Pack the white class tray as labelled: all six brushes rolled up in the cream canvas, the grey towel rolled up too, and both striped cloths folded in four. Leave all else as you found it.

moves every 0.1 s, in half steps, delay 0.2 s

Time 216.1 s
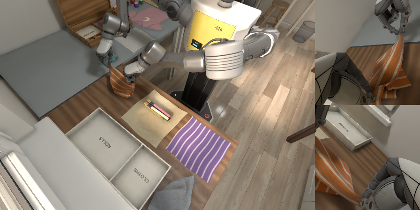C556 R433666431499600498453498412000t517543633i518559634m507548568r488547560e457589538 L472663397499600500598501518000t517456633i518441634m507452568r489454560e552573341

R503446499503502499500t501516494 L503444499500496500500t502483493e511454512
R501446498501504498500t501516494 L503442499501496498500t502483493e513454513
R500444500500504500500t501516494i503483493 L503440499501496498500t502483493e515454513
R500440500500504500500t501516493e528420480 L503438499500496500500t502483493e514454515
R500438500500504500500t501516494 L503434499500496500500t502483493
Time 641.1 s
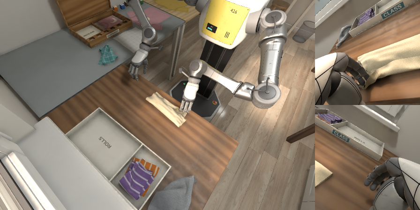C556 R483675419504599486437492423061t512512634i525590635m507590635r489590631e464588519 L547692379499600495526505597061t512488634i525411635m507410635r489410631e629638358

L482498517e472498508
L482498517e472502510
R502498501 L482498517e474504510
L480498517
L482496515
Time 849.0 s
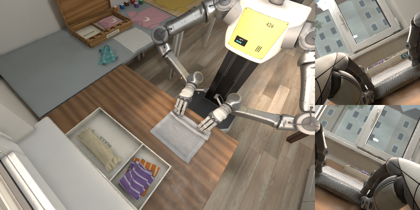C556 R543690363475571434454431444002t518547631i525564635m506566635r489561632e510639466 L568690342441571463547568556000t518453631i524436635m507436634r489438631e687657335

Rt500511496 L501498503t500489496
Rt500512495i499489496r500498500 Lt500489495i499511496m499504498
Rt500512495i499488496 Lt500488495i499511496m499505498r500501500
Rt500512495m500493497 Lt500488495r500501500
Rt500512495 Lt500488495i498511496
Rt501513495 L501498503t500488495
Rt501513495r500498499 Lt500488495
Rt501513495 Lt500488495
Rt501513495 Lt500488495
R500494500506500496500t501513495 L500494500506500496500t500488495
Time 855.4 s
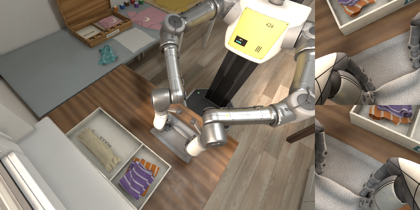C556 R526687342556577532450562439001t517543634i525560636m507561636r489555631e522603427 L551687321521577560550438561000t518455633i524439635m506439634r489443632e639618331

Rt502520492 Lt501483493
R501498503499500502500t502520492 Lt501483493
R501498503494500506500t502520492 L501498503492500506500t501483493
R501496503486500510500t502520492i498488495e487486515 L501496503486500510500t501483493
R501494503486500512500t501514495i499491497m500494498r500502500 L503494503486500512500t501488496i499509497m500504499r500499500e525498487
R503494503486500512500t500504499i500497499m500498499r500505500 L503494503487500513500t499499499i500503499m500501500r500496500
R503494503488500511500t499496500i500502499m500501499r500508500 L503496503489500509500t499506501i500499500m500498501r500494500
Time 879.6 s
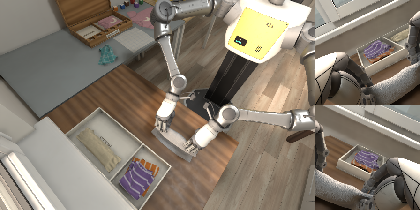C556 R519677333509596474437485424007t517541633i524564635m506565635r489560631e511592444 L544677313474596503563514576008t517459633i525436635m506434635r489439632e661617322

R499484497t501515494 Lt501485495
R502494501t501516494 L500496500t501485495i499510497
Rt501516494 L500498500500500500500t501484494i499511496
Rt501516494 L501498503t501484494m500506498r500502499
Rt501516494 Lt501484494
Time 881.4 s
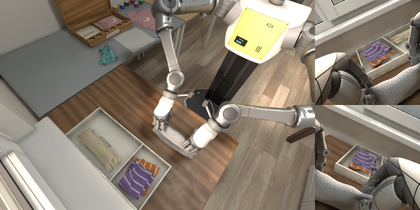C556 R516670333512597479436491423007t517541633i524564635m507564635r489559632e511585444 L540670313478597508564508577007t517459634i525437635m507435635r489441632e657612323

R477468520t501516494e501468511 L477468520t501484494
R479468519503500499500t501516494e500472513 L475468519t501484494
R477468520t501516494e500474513 L477468520501500498500t501484494
R477468520t501516494e502472513 L477468520t501484494
R476468522501500498500t501516494 L477468520t501484494
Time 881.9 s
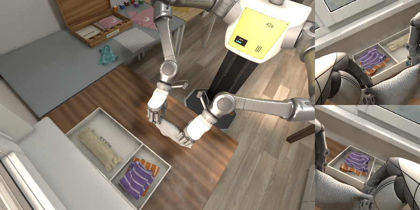C556 R509662338513597480436493423007t517541633i524564635m507564635r489559632e510576449 L533661318479597509564506577007t517459634i525437635m507435635r489441632e650606325

R479470519t501516494 L479468519502500501500t501484494
R488480511t501516494 L488480511t501484494
R499492504t501516494 Lt501484494
R502498501502500501500t501516494 Lt501484494
Rt501516494 Lt501484494
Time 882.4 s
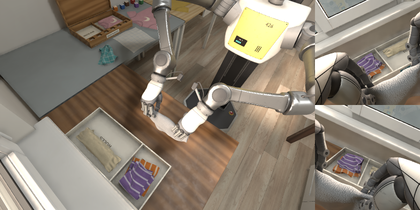C556 R504656342514597481436494423007t517541633i524564635m507564635r489559632e510571453 L528656321480597510564505577007t517459634i525437635m507436635r489441632e645603326

R504498501t501516494 L504498501t501484494
Rt501516494 Lt501484494
Rt501516494 Lt501484494
Rt501516494 Lt501484494
Rt501516494 Lt501484494
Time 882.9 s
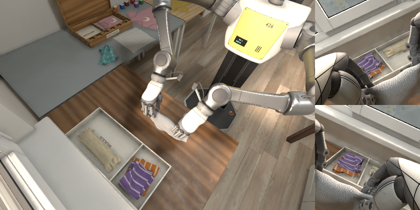C556 R504656342514597481436494423007t517541633i524564635m507564635r489559632e510571453 L528656321479597510564505577007t517459634i525437635m507436635r489441632e645603326

Rt501516494 Lt501484494
Rt501516494 Lt501484494
Rt501516494 Lt501484494
Rt501516494 Lt501484494
Rt501516494 Lt501484494 B501498500
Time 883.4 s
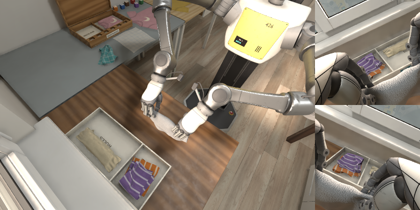C556 R504656342514597481436494423007t517541633i524564635m507564635r489559632e510571453 L528656321479597510564505577007t517459634i525437635m507436635r489441632e645603326

Rt501516494 Lt501484494 B506493500
Rt501516494 Lt501484494 B515485500
Rt501516494 Lt501484494 B524476500
Rt501516494 Lt501484494 B531468500
Rt501516494 Lt501484494 B537462501
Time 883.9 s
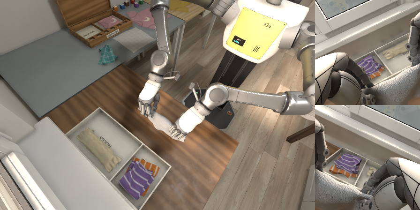C556 R497656341514597481436494423007t517541633i524564635m507564635r489559632e502571452 L521656321479597510563506577007t517459634i525437635m507436635r489441632e637603326

Rt501516494 Lt501484494 B542458501
Rt501516494 Lt501484494 B544455501
Rt501516494 Lt501484494 B545455500
Rt501516494 Lt501484494 B543456501
Rt501516494 Lt501484494 B540459501
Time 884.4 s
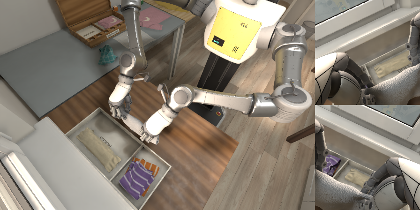C556 R464656338514597481436494423007t517541633i524564635m507564635r489559632e470571449 L488656318479597510563505577007t517459634i525437635m507436635r489441632e605603323

Rt501516494 Lt501484494 B535464500
Rt501516494 L508494502500500500500t501484494 B529471500
Rt501516494 Lt501484494 B521478500
Rt501516494 Lt501484494 B513487500
Rt501516494 Lt501484494
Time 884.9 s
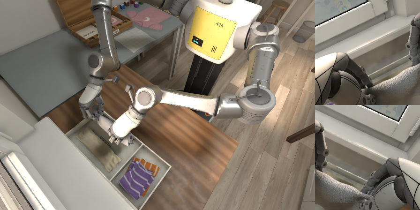C556 R438657336514597481437495423007t517541633i524564635m507564635r489559632e445571447 L463656315480597510563505577007t517459634i525437635m507436635r489441632e581603321

Rt501516494 Lt501484494
Rt501516494 Lt501484494
Rt501516494 Lt501484494
Rt501516494 Lt501484494
Rt501516494 Lt501484494
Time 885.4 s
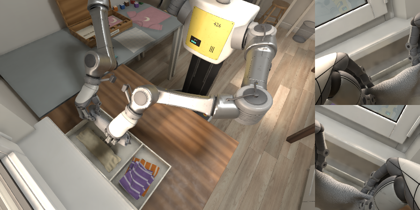C556 R438656335514597481437494423007t517541633i524564635m507564635r489559632e444571447 L463656315479597510563505577007t517459634i525437635m507436635r489441632e579603321

Rt501516494 L502498501t501484494
Rt501516494 Lt501484494
Rt501516494 Lt501484494
Rt501516494 Lt501484494
Rt501516494 Lt501484494
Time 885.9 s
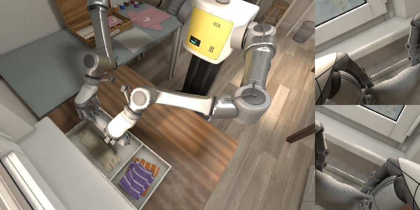C556 R437656335514597481437494423007t517541633i524564635m507564635r489559632e443571447 L462656315480597510563505577007t517459634i525437635m507436635r489441632e579603321

Rt501516494 Lt501484494
Rt501516494 Lt501484494
Rt501516494 Lt501484494
Rt501516494 Lt501484494
Rt501516494 Lt501484494
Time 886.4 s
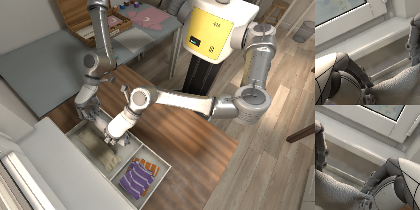C556 R437656335514597481437494423007t517541633i524564635m507564635r489559632e443571447 L462656315480597510563505577007t517459634i525437635m507436635r489441632e579603321

Rt501516494 Lt501484494
Rt501516494 Lt501484494
Rt501516494 Lt501484494
Rt501516494 Lt501484494
Rt501516494 Lt501484494
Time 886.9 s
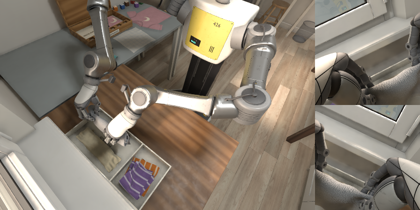C556 R437656335514597481437494423007t517541633i524564635m507564635r489559632e443571447 L462656315480597510563505577007t517459634i525437635m507436635r489441632e579603321

Rt501516494 Lt501484494
Rt501516494 Lt501484494
Rt501516494 Lt501484494
R502500501t501516494 L502500501t501484494
R499516497506500496500t501516494 L499516497506500496500t501484494
R496532494511500491500t501516494 L496532494511500493500t501484494
R494538494513500492500t501516494 L494538494511502491500t501484494
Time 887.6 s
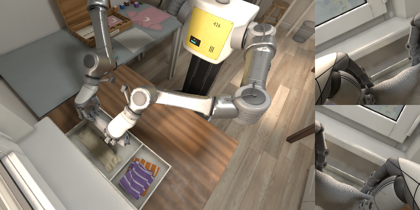C556 R437658335516597483437497423007t517541633i524563635m507564635r489559632e444571445 L462658315481597512563503578007t517460634i525437635m507436635r489441632e578603321

R496536494513500492500t501516494e518512457 L496538494511502491500t501484494
R499532497511500491500t501516494e511522466 L499534497511500491500t501483494
R500530500511500491500t501516494 L500532500511500491500t501483494
R502528501511500493500t501516494 L500528500509500490500t501483494
R504528501511500493500t501516494 L502528501509500492500t501483494
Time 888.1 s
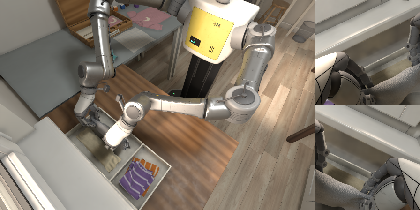C556 R436668334525597494437511423007t517541634i524563635m507564635r489559632e448573436 L460668314489597523563489577007t517460634i525438635m507436635r489441632e572607324

R503528503509502492500t501516494 L504528501509500492500t502483494
R504526506508500494500t501516494 L505526504509500492500t502483494
R506522506510500495500t501516494 L506520506509500492500t502483494
R506518506511500493500t501516494 L508518507509500492500t502483494
R510514509511500491500t501516494 L510516509509500490500t502483494
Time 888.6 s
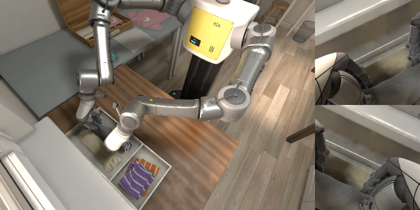C556 R437676335531595503438523425007t517541634i524563635m507564635r489559632e449579432 L461676315497595532562477575007t517460634i525438635m507436635r489441632e568610327

R514514515511500491500t501516494 L512514514512500489500t502483494i498510497
R519512519512500489500t501516494 L515510519511500491500t502483494e489502509
R519508521512500489500t501516494 L519508521511500491500t502482494e487500506
R519506521511500493500t501516494 L519506519511500491500t502482493m500506498r500501500
R517506520510500495500t501516494e505508491 L519506519509500492500t502482493i498510496
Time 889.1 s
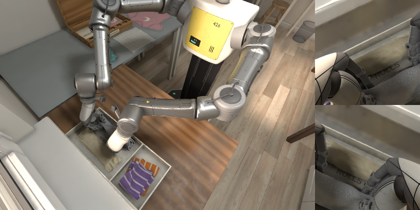C556 R440680339540591513441536428007t517541634i524563635m507564634r489559632e449584431 L464680319505591541559464572007t517461634i525438635m507436635r489441632e566611328

R517506518508500494500t501516494 L517506518506500494500t502482493r500502500
R516504516506500494500t501516494 L516504516506500496500t502481493
R509502511t501516494 L510500509505500497500t502481493
Rt501516494 Lt502481493i499510497
Rt501516494 Lt502481493
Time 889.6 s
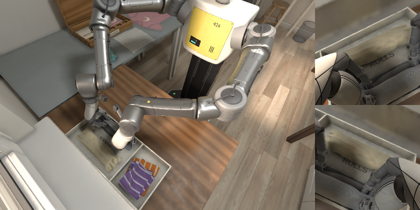C556 R444682343545588518443544431006t517540634i524563635m507564634r489559632e448584431 L468682323509588547557457569007t517461634i524439635m507437635r489442632e567611328

Rt501516494 L504498501t502481493
Rt501516494 Lt502481493
Rt501516494 Lt502481493
R504496501t501516494 L504498501t502481493
Rt501516494 Lt502481493
Rt501516494 L504498501t502481493
Rt501516494 L504498501t502481493
Rt501516494 Lt502481493
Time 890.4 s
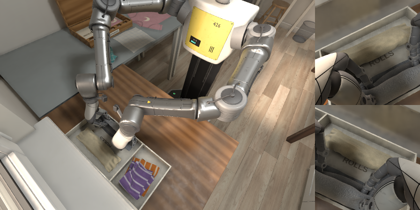C556 R444681343545588518443544431007t517540634i524563635m507564634r489559632e448584431 L468682323509588547557456569007t517461634i525439635m507437635r489442632e567611327

Rt501516494 Lt502481493
R499496496t501516494 L499496497t502481493
R493494489t501516494 L493494489t502481493
R488494484t501516494 L488494484t502481493
R485494482t501516494 L487496481t502481493
R487498483t501516494 L487498483t502481493
R487502483t501516494 L487500483t502481493
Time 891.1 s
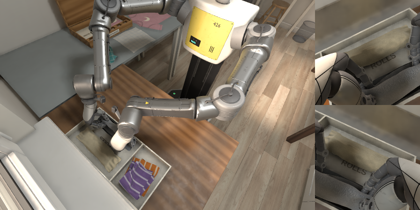C556 R441681340545587518443544431006t517540634i524563635m507564634r489559632e450586429 L466681320510587548557456569007t517461634i525439635m507437635r489443632e564611330

R487502483t501516494 L487502483t502481493
R488506484t501516494 L488506484t502481493
R490508484t501516494 L490508486t502481493
R492508487499500502500t501516494 L491508489t502481493
R493506489t501516494 L493508489497500501500t502481493
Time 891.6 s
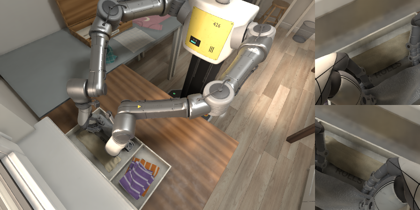C556 R437682335545587518443544431006t517540634i524563635m507564634r489559632e452593424 L462682315510587548557456569007t517461634i525439635m507437635r489443632e556613336

R494508492499500504500t501516494 L497508491496500501500t502481493
R496506494t501516494 L499504496t502481493
R498500499497500501500t501516494 L503500499497500501500t502481493
Rt501516494 Lt502481493
Rt501516494 Lt502481493
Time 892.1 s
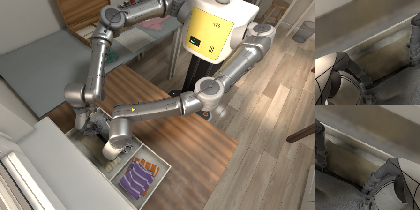C556 R434685332544588518442543430006t517541634i524563635m507564634r489559632e454597421 L459685312509588546557457570007t517461634i525439635m507437635r489443632e552614340

R504498501t501516494 Lt502481493
Rt501516494 Lt502481493
Rt501516494 Lt502481493
Rt501516494 Lt502481493
Rt501516494 Lt502481493
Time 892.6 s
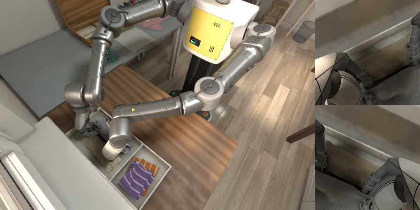C556 R435685332544588517442542430006t517541634i524563635m507564634r489559632e454597421 L459685312509588546558458570007t517461634i525439635m507437635r489443632e552615340

Rt501516494 Lt502481493
Rt501516494 Lt502481493
Rt501516494 Lt502481493
Rt501516494 L505496504499500502500t502481493
R502496501496500505500t501516494 L505496504494500504500t502482494
R502494501491500510500t501516495e497484501 L506496502491500508500t502483494i498509497
R504494501489500509500t501515495i499491497 L504494499491500510500t501487496i499507498m499504499r500499499
R504492501489500507500t501514495 L504492501491500510500t500495499i499502499m499501500r500496500e518498485
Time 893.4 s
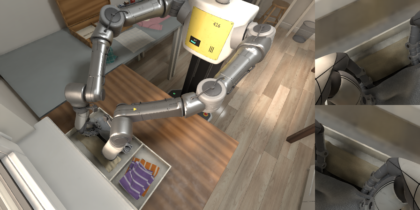C556 R434685332541590514441538429006t517541634i524563635m507564635r489559632e453594422 L459685312507590543559462572007t517461634i525439636m507437635r489443632e556615337

R502494501491500508500t501510497i499493498m499497499r500501500 L501494503491500508500t500502500i500498500m500499500r500493500e511496491
R500494500494500506500t500501499i500498499m500499500r500504500 L502494501494500506500t500501500m500500499r500495500
R502494501495500503500t499495501i500502500m500502501r500507500 L502494501496500505500t499504500i500497499m500498499r500495500
R502492501497500501500i500501500m500501500r500505500 L503492499t500501499i500499499m500500499r500498500
R502492501t499493500i500504500m500504500r500506500 L502492501t499504499i500496499m500497499r500496500
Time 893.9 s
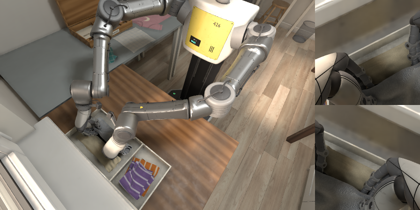C556 R434684331536593508439530426010t517539634i525564635m507565635r489563632e452589425 L459684311501593536561471574013t516464635i525435636m506435635r489435632e561613332

R502492501t499497500i500501500m500501500r500501500 L500492500501500498500t500502499i500498500m500499500r500498500
R501490498503500499500t499495500i500504500m500503500r500503500 L500490500503500497500t499505500i500496501m500496501r500495500
R501488498503500497500t500499500i500501500m500501500 L502488501505500497500t500503501
R502490501503500497500t499496500i500505500m500504500r500505500 L504488501t499505500i500495500m500494500r500494500
R503488503503500499500t500499500i500501500m500501500r500501500 L504488501501500498500t500501500i500498500m500498500r500498500
